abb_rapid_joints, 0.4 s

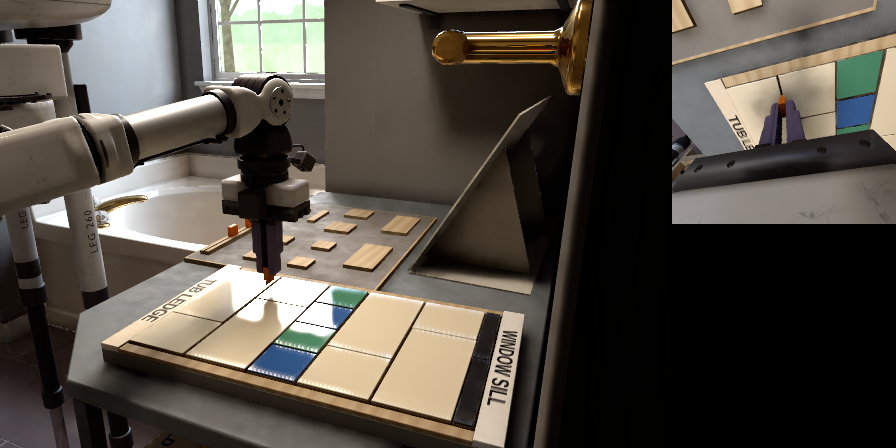R joints 38 96 -76 124 -77 98 -15, 592 162 63, 0 0 -100, 97 23 0, 8. Torso joints 533. Base. Camera 1070 -339 339, -56 77 -30, 81 58 0
MoveAbsJ [37.8,96.2,-76.3,124.1,-77.4,97.7,-15.2], vmax, fine, tool0;
g_MoveTo 7.9;
Set_torso [532.9];
Set_base [0.0,0.0,0.0];

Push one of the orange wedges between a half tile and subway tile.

MoveAbsJ [37.9,95.6,-77.4,124.6,-78.4,97.0,-15.0], vmax, fine, tool0;
g_MoveTo 0.4;
Set_base [-0.1,0.0,0.0];
